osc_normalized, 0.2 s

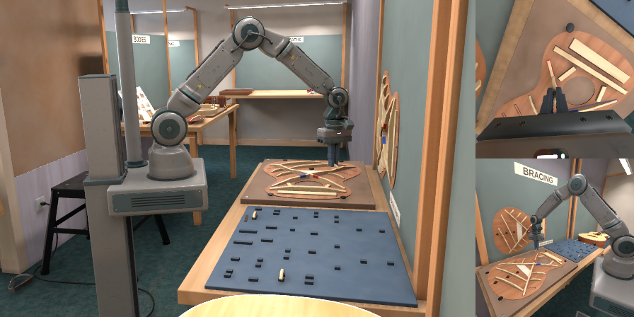R 606 1 103, -1 1 -100, -96 -29 1, 5. Base. Camera 134 -1399 482, 10 97 -24, 99 -11 -3

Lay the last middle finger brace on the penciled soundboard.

[0.167, 0.247, -0.003, 0.007, 0.002, 0.072, 1.00, 0.000, 0.000, 0.000]
